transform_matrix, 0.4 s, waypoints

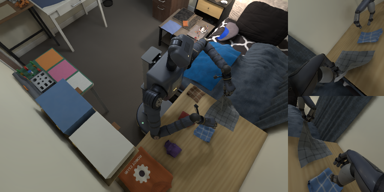R 471 -4 111, 23 16 -96, 78 56 28, 30, tips 15 24 124, 21 69 125, 4 69 125, -13 70 121, -27 72 110. L 460 303 115, 19 -12 -97, -82 53 -22, 0, tips 14 -46 124, 22 -51 126, 5 -49 125, -12 -47 122, -27 -49 110. Base. Camera 301 -566 1310, -29 33 -90, 79 62 -3
right matrix: -0.581 0.782 0.227 0.471 0.814 0.559 0.159 -0.004 -0.002 0.277 -0.961 0.111; gripper: 0.030; thumb: 0.015 0.024 0.124; index: 0.021 0.069 0.125; middle: 0.004 0.069 0.125; ring: -0.013 0.070 0.121; little: -0.027 0.072 0.110
left matrix: -0.547 -0.816 0.189 0.460 -0.837 0.533 -0.121 0.303 -0.002 -0.224 -0.974 0.115; gripper: 0.000; thumb: 0.014 -0.046 0.124; index: 0.022 -0.051 0.126; middle: 0.005 -0.049 0.125; ring: -0.012 -0.047 0.122; little: -0.027 -0.049 0.110
base: 0.000 0.000 0.000

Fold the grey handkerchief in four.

right matrix: -0.574 0.786 0.228 0.462 0.819 0.552 0.157 0.006 -0.002 0.277 -0.961 0.108; thumb: 0.015 0.025 0.124; little: -0.027 0.073 0.110
left matrix: -0.532 -0.828 0.176 0.454 -0.847 0.521 -0.106 0.301 -0.004 -0.205 -0.979 0.119; thumb: 0.019 -0.077 0.107; index: 0.019 -0.030 0.116; middle: 0.005 -0.040 0.120; ring: -0.012 -0.048 0.122
